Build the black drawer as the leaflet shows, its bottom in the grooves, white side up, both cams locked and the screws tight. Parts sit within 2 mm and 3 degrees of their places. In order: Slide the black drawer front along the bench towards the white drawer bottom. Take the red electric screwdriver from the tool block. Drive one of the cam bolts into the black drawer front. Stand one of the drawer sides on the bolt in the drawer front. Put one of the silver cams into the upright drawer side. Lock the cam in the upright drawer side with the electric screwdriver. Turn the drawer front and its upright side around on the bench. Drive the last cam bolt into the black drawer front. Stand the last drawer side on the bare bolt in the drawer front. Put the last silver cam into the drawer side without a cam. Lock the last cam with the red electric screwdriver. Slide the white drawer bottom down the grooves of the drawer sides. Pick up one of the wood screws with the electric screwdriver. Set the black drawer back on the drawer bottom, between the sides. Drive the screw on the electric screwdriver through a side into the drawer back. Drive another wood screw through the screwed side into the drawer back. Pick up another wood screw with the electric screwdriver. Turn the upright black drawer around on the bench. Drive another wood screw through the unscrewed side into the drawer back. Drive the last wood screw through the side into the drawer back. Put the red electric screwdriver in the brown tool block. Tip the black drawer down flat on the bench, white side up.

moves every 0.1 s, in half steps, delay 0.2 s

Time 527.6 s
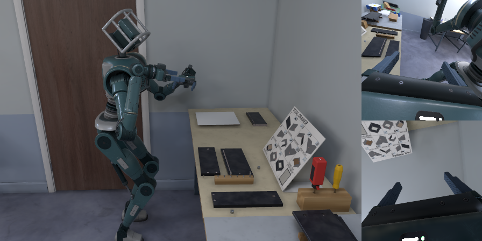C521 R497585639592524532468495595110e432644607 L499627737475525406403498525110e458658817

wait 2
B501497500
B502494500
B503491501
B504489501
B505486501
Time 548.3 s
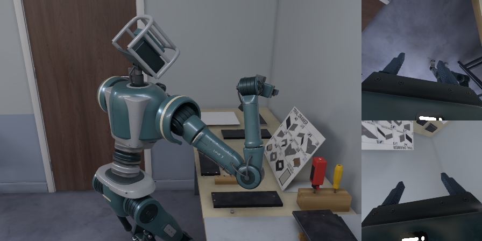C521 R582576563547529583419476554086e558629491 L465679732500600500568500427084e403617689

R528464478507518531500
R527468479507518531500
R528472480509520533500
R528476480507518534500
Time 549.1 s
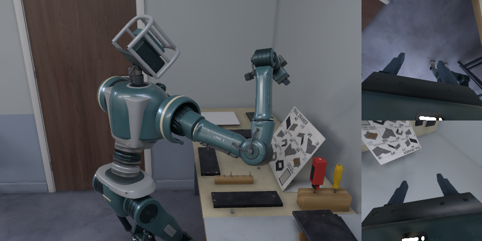C521 R594563554550545574458439567075e556604480 L465679732500600500568500427084e403617689

R527500479507518534500
R527506479507518531500
R527512479507518531500
R527514479506518533500
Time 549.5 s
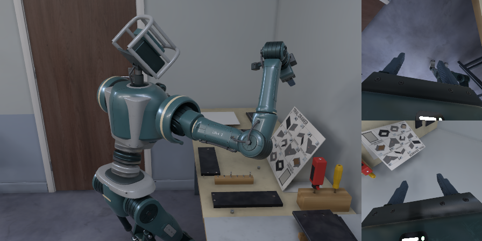C521 R600563549547553570483427567075e554598478 L465679732500600500568500427084e403617689

R525518480506518533500
R525524480507520534500
R528530480507520534500
R528534480506518533500
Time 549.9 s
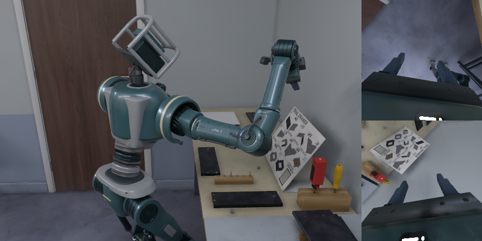C521 R605566545543561567511423563075e553595477 L465679732500600500568500427084e403617689

R525538480507518531500
R525542480509518533500
R527548479507518534500
R525552480506518533500
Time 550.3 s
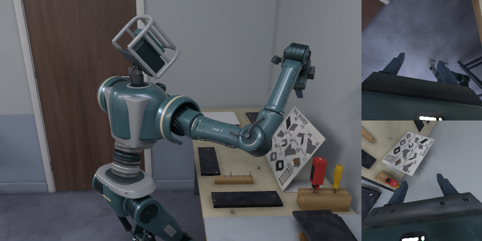C521 R611574540536567565538426556075e554597478 L465679732500600500568500427084e403617689

R525556480506518533500
R525560480507518534500
R527566479507518534500
R525570480507518531500
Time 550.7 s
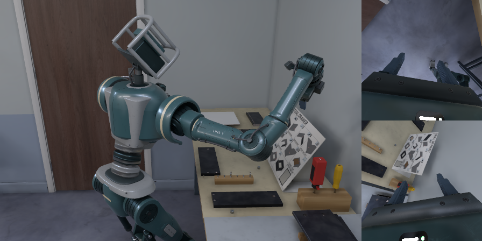C521 R616585536528572564562436545075e555602479 L465679732500600500568500427084e403617689

R525574480506518533500
R526578482506520533500
R526584482507518534500
R526588482507518534500
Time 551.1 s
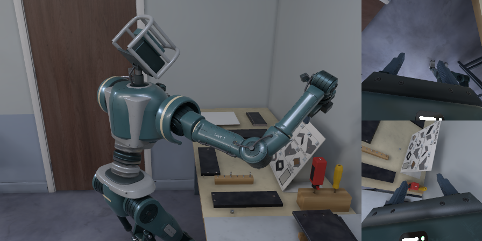C521 R621600531519574565581451533075e556610481 L465679732500600500568500427084e403617689

R525592480506518533500
R526594482507518531500
R526602482507518531500
R526604482506518533500
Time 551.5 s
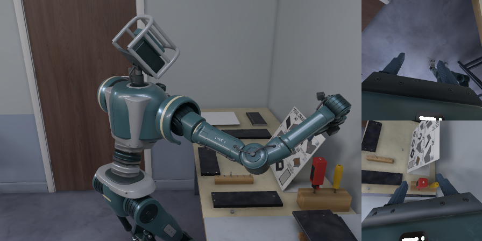C521 R627620527509574567594472518075e556616483 L465679732500600500568500427084e403617689

R526604482506518533500
R526596484506518530500
R516564491504512519500
R505524497
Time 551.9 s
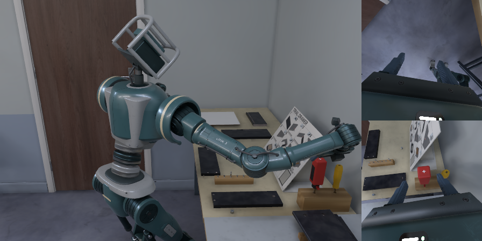C521 R632642523501571570600495504075e559619487 L465679732500600500568500427084e403617689

hold
hold
hold
hold
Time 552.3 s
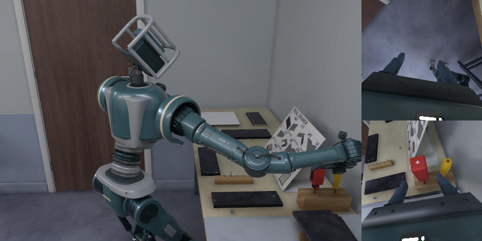C521 R633647523499571571600500501075e559620488 L465679732500600500568500427084e403617689

R501524512
R501548522
R501558529
R501550529
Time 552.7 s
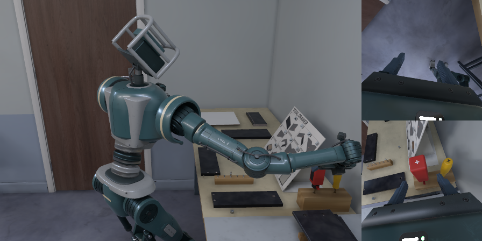C521 R633652525499571571600500501075e559622489 L465679732500600500568500427084e403617689

R501544529500502500500
R501540529
R499534530
R499528530
